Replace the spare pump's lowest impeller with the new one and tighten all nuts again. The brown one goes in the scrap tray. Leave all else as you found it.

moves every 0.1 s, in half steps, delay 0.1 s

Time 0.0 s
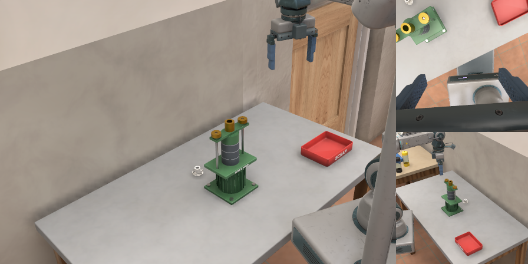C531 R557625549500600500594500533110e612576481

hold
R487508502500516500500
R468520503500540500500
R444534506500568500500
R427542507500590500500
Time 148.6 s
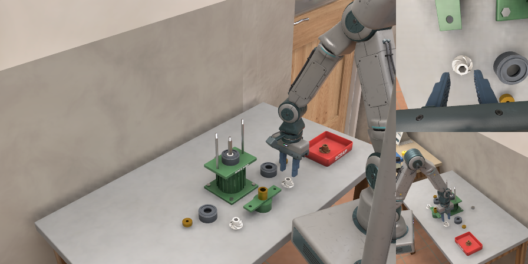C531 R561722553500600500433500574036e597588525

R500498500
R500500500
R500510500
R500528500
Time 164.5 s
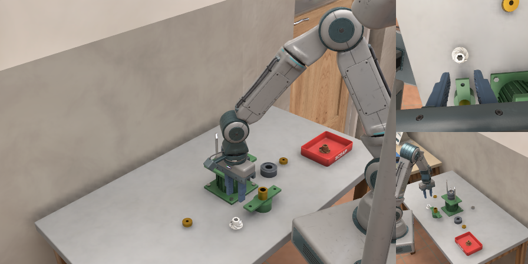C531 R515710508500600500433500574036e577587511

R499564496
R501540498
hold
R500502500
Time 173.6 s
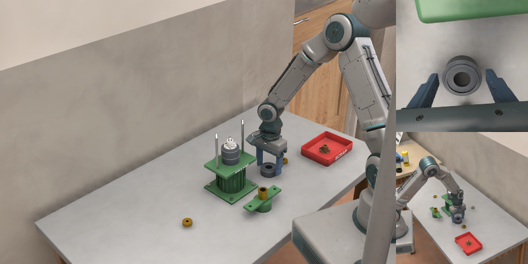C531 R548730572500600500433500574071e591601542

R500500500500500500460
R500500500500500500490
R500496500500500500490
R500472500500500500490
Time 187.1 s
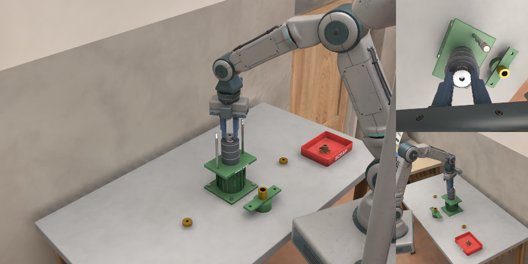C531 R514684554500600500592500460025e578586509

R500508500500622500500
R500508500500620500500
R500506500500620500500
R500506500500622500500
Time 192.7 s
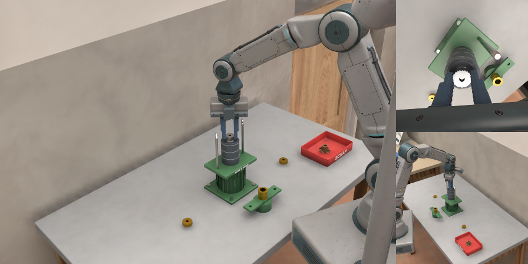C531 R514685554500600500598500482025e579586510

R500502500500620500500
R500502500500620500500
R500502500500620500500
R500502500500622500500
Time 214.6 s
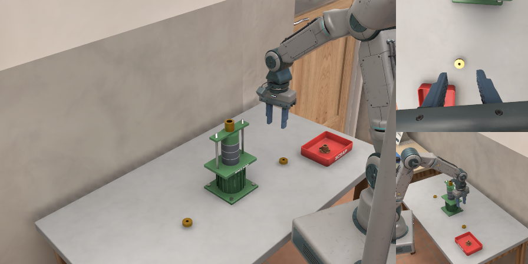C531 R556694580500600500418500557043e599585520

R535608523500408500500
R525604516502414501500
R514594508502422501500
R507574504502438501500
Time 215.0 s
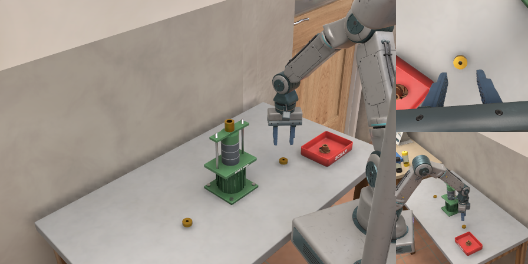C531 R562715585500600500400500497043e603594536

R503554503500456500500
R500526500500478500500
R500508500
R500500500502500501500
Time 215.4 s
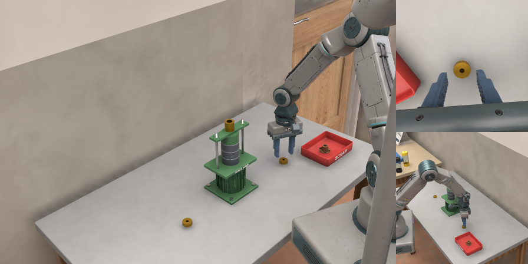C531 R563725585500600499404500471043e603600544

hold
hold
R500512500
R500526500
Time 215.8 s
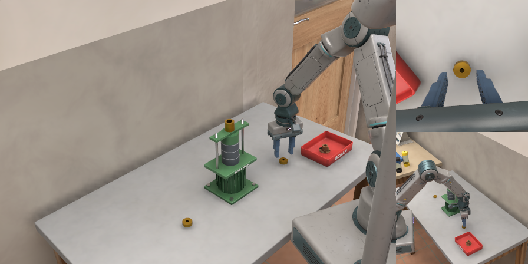C531 R563725585500600500404500471043e603600544

R500532500
R499528502
R502522501
R500516500
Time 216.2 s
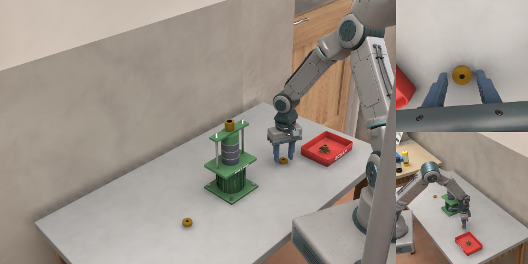C531 R563731585500600500404500471043e602603547

R500508500
hold
R500500500
R500500500500500500460
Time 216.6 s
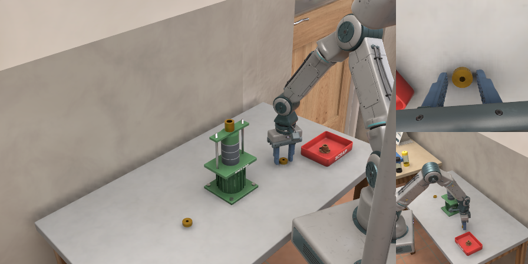C531 R563733585500600500404500471043e601604548

R500500500500500500460
R500500500500500500462
hold
R500496500
R500474500
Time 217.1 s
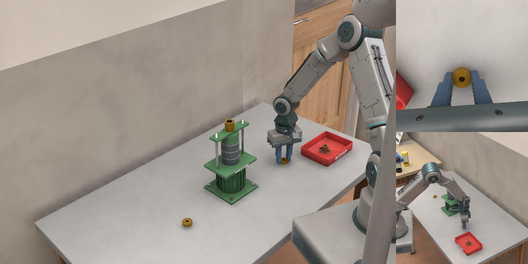C531 R563733585500600500404500471027e601604548

R499446498
R495416496500498500500
R492398493
R484390491
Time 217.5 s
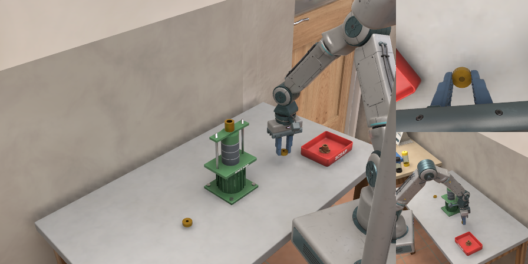C531 R562720585500600500405500470027e604599543

R477390485500498500500
R470394483
R463398478498498499500
R456402474498498499500
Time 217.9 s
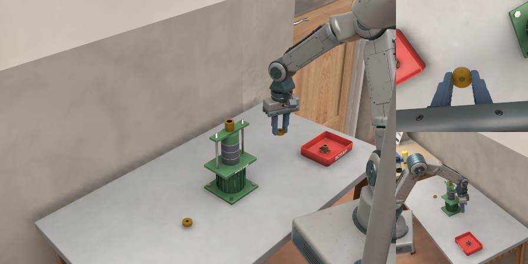C531 R557698582500600501405500469027e606590531

R448406470
R439412465500498500500
R434420461
R429428458500498500500
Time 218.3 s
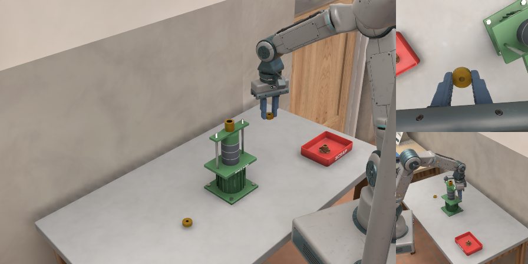C531 R546679575500600500405500468027e604585521

R426438455
R423456456
R429478460498498499500
R450502472
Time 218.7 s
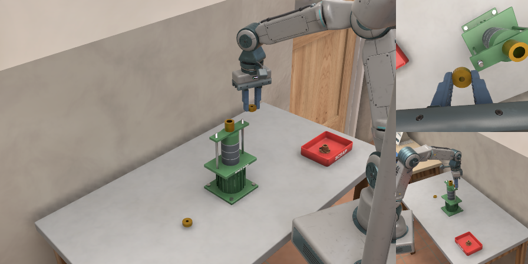C531 R530668567500600500406500467027e599584518

R472518483
R490518493
R497508497
hold
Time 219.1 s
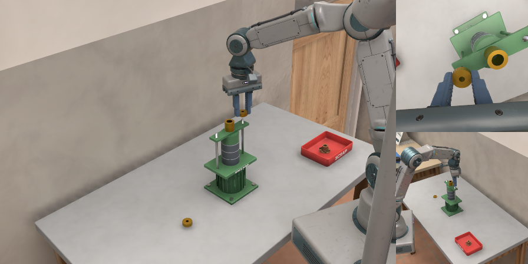C531 R524670564501600500406500466027e596585520

hold
R499504502
R499508502
R499518502
R500524500
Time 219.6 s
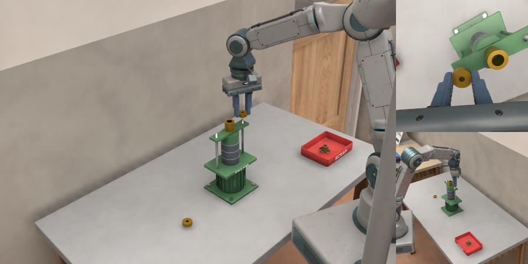C531 R524671564500600500406500466027e596586520

R500524500
R502518501
R502510501
hold
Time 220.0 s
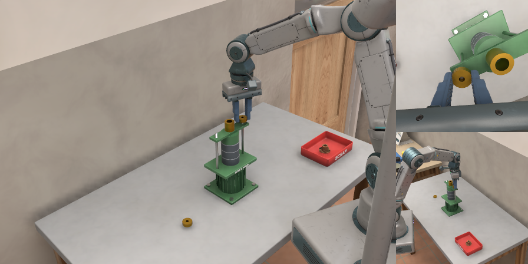C531 R524675564500600500406500466027e595586522

hold
R500506500500546500500
R500506500500594500500
R500506500500618500500
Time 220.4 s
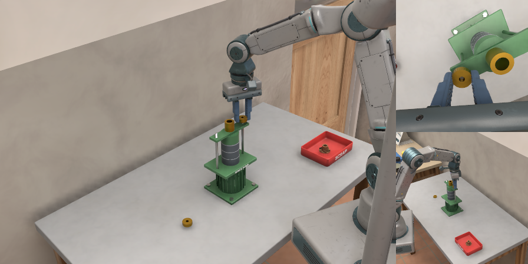C531 R524675564500600500403500476027e595586521

R500506500500620500500
R500506500500620500500
R498506499500620500500
R498506501500620500500
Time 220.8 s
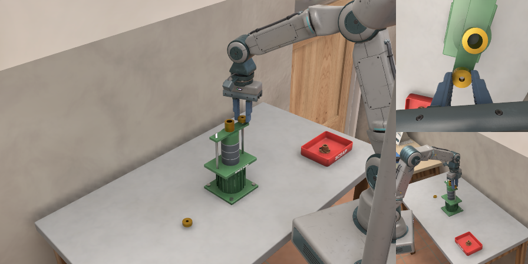C531 R525675564500600500417500556027e592585517

R498506501500622500500
R498506501500622500500
R498506501500622500500
R497506503500620500500
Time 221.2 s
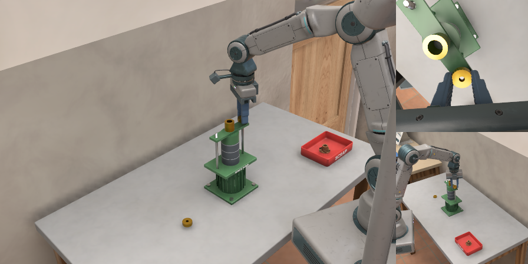C531 R525675564500600500487500599027e589584514

R497506503498620499500
R497506503498622499500
R497506503500622500500
R497506503500622500500
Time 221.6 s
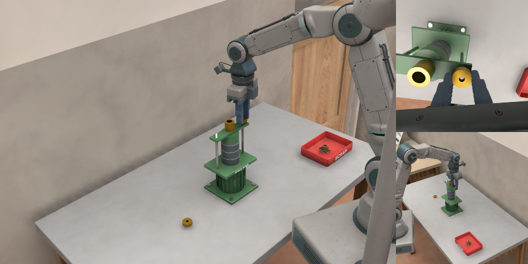C531 R525675563500600500565500576027e587584511

R497506503500620500500
R499506504500620500500
R499506504500620500500
R499506504500622500500
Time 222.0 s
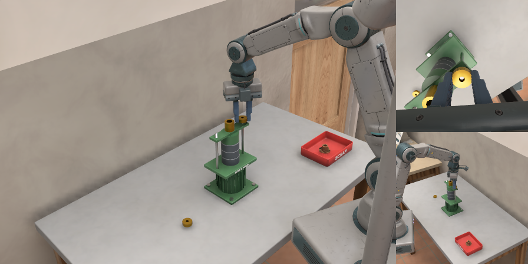C531 R525675563500600500600500502027e585584509

R499506504500622500500
R499506504500622500500
R501506504500622500500
R501506504500620500500
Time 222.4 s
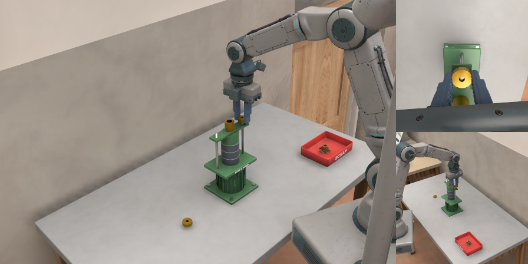C531 R524676563500600500567500426027e583584507

R501506502500620500500
R501504502500622500500
R501504502498614499500
R501502502498574499500
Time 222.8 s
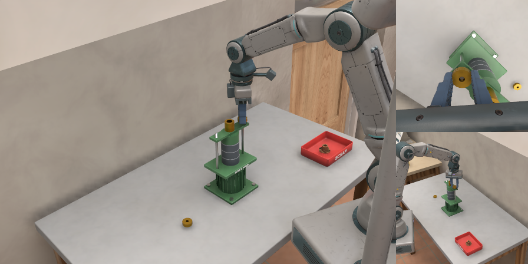C531 R524676564500600500489500401027e581584504

R501502502500530500500
hold
R502502501500502500500
hold
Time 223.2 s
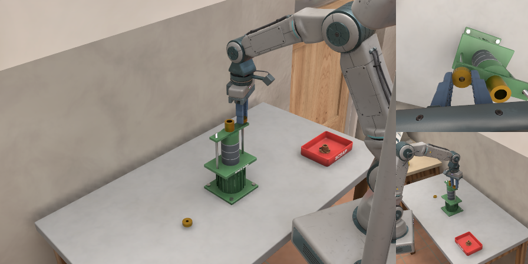C531 R524676564500600500458500409027e580584503

hold
R502502501500500500510
hold
hold
hold
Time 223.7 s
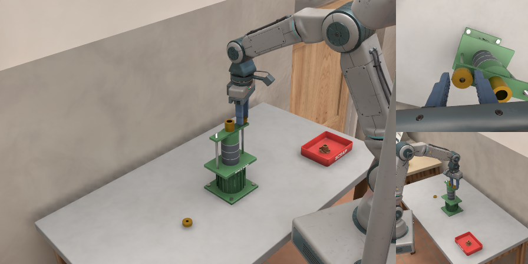C531 R525676564500600500458500409037e580584503

R500500500500492500500
R499500502500452500500
R499500502500410500500
R500500500500386500500
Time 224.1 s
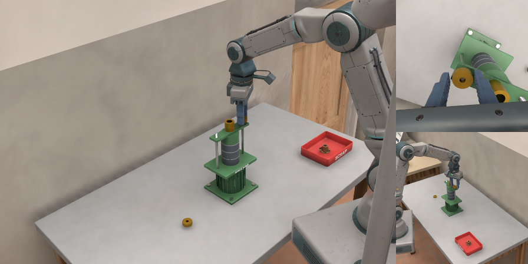C531 R524676564500600500478500402037e580584504

R500500500500380500500
R500500500500378500500
R500500500500378500500
R500500500500380500500
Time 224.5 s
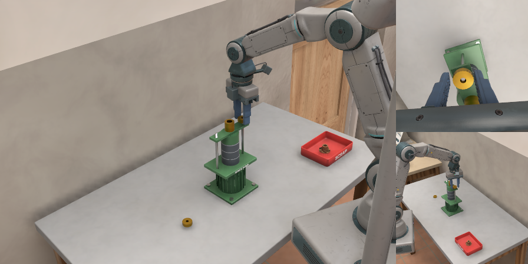C531 R524676564500600500559500419037e582584506

R502498501500380500500
R500498500500378500500
R500500500500378500500
R500500500500380500500
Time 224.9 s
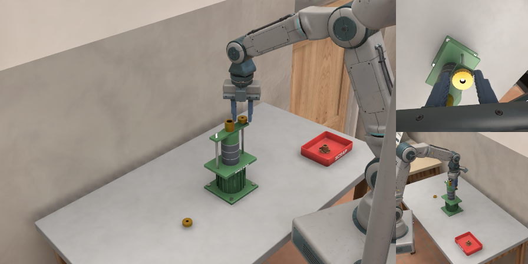C531 R524676564500600500600500492037e584584508

R502500501498380499500
R502500501500380500500
R500500500500378500500
R501500498500378500500
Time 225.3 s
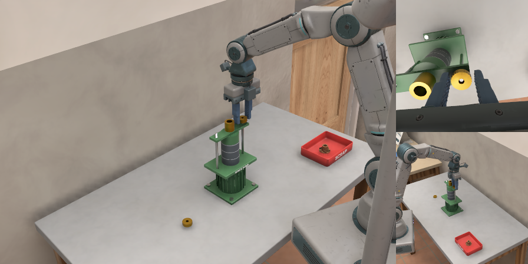C531 R524676564500600500572500569037e586584511

R500500500500380500500
R500500500500380500500
R500500500500380500500
R500500500500380500500
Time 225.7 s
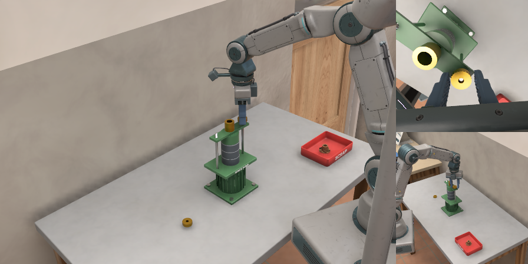C531 R524676564500600500495500600037e588584513

R502500501500378500500
R500500500500378500500
R500500500500388500463
R500500500500428500500
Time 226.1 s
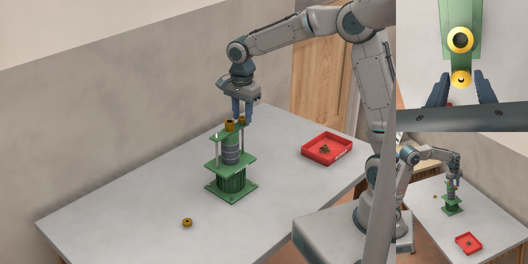C531 R524676564500600500421500561034e591585516

R499500502499470502500
hold
R499500502500508500500
R499500502500548500500
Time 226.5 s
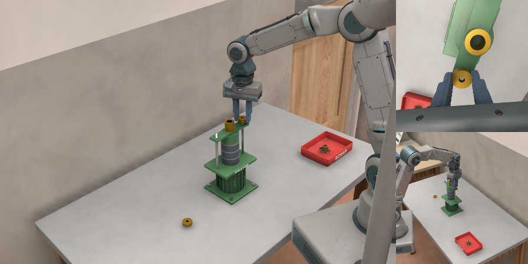C531 R525676564500600499409500543027e592585518

R499500502500592500500
R499500502501618498500
R498500501501622498500
R498500501500622500500
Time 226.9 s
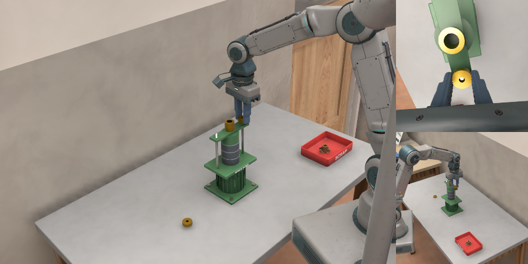C531 R525676564500600500452500588027e590585515

R498500501500624500500
R498500501500624500500
R497500503500624500500
R497500503500622500500
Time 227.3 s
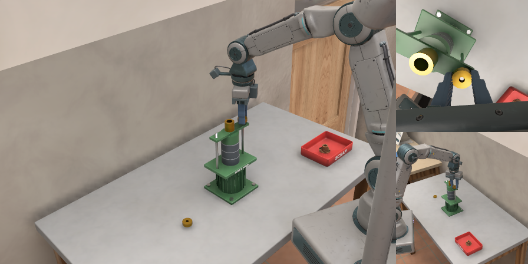C531 R525676563500600500534500594027e588584512

R497500503500624500500
R497500503500624500500
R499500504500624500500
R499500504500622500500
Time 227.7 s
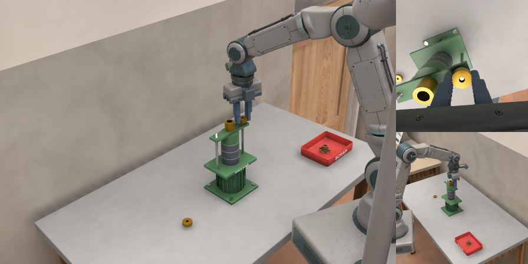C531 R525676563500600500594500535027e586584510

R499500504500622500500
R499500504500624500500
R499500504500624500500
R499500504500624500500
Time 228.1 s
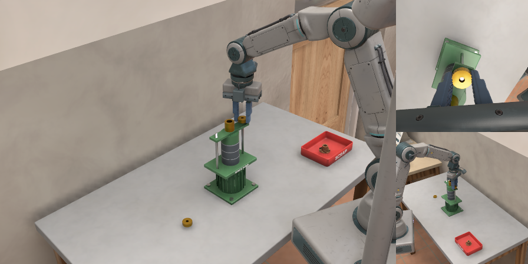C531 R524676563500600500588500453027e584584507

R499500504500624500500
R499500504500624500500
R501500502498624499500
R501502502498622499500
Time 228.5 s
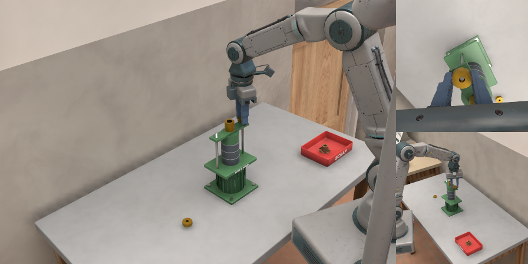C531 R524676563500600500522500402027e581584505

R501502502500614500500
R499500502500576500500
hold
R499500502500506500500
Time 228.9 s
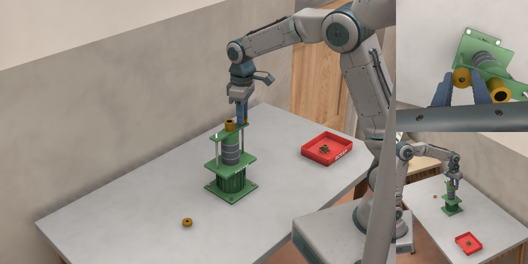C531 R524676564500600500458500409027e579584503

hold
R501500502500500500510
hold
R500500500500492500500
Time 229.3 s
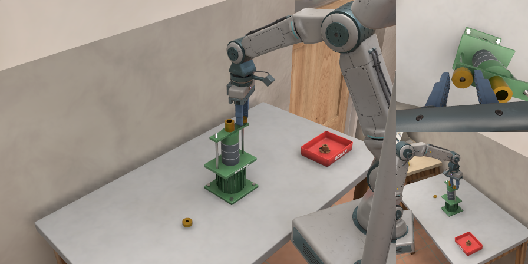C531 R524676564500600500457500410037e579584503

R501500498500452500500
R500500500500408500500
R500500500500384500500
R500500500500380500500
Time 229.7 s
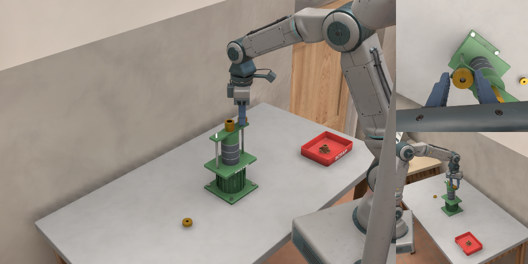C531 R525676564500600500499500400037e580584504

R500500500500380500500
R500500500500380500500
R500498500500380500500
R500498500500378500500
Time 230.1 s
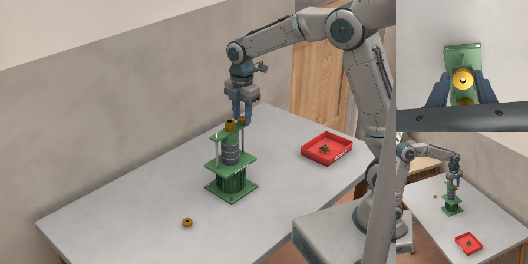C531 R524676564500600500574500433037e582584507

R502500501500378500500
R500500500500380500500
R500500500500380500500
R500500500500380500500
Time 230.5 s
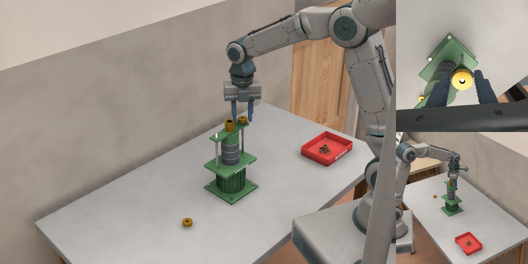C531 R524676564500600500599500512037e584584509

R502500501500378500500
R500500500500378500500
R500500500500380500500
R500500500500380500500
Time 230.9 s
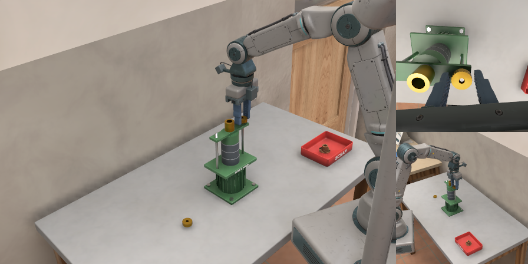C531 R524676564500600500555500583037e587584511

R500500500500380500500
R500500500500378500500
R500500500500378500500
R502500501500380500500
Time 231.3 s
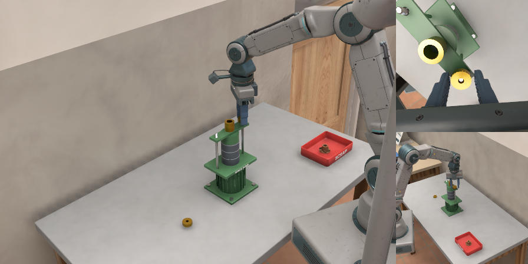C531 R524676564500600500473500596037e589584514

R502498501500380500500
R500498500500386500463
R500500500500426500500
hold
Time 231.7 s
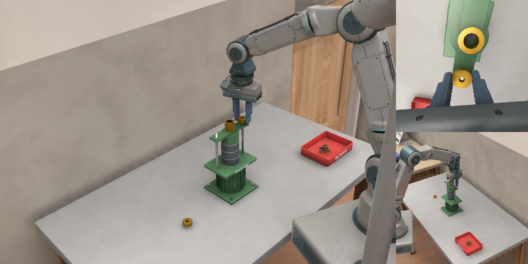C531 R525676564500600500412501547028e591585517

hold
R499500502500508500500
R499500502500548500500
R499500502500592500500
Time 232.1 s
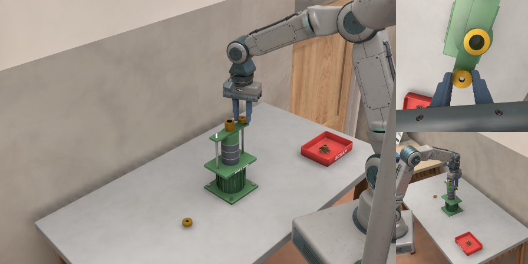C531 R525676564500600500412501547028e591585517

R498502501500616500500
R498502501500622500500
R498502501500624500500
R498502501500624500500
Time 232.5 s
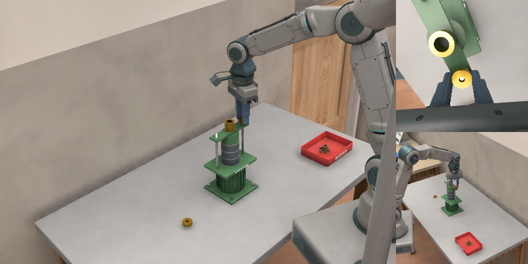C531 R525676564500600500471500596028e589585515

R498502501500624500500
R497502503500624500500
R497502503500622500500
R497502503500622500500
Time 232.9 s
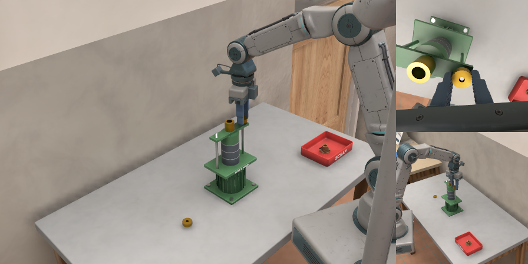C531 R525676563500600500554500584028e587584512

R499502504500624500500
R499502502500624500500
R499502502500622500500
R499502502500622500500
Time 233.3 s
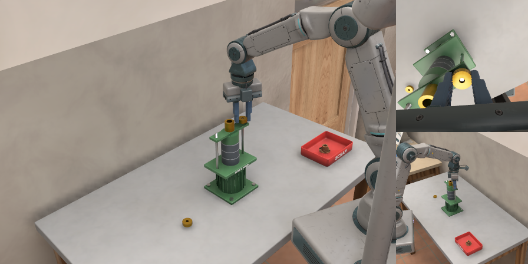C531 R525676564500600500599500514027e585584509

R499502502500622500500
R499502502500622500500
R498502501498622499500
R498502501498622499500
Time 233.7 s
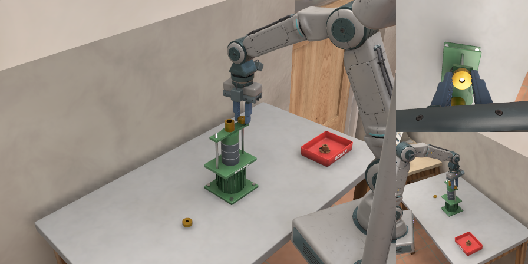C531 R525676564500600500576501435027e583584507

R498502501498624499500
R498502501500624500500
R498502501500622500500
R498502501498614499500
